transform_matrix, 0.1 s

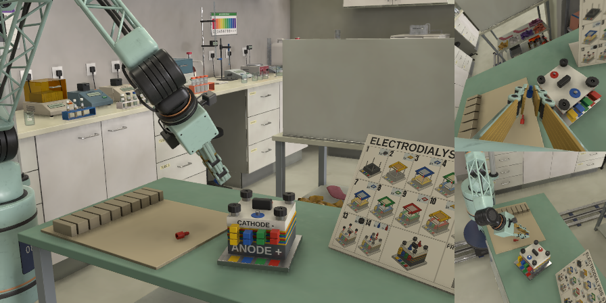R 783 -222 1042, 23 62 -75, 62 -69 -38, 16. Base. Camera 1005 -1465 1397, -15 96 -23, 99 15 -3
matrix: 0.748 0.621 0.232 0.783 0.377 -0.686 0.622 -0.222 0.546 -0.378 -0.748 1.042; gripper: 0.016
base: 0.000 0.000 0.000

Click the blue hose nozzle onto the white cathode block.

matrix: 0.636 0.728 0.256 0.801 0.394 -0.592 0.703 -0.237 0.663 -0.346 -0.664 1.042; gripper: 0.000
